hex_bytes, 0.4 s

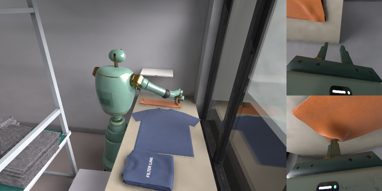R 447 1053 1814, 17 89 43, -93 -1 37, 0. L -53 977 1960, 18 86 47, -93 -1 36, 39. Base. Camera 1877, 0 47 88, 100 -1 0

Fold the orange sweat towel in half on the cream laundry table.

80B7FD81D800800800FFF800800800800800800A45800800800
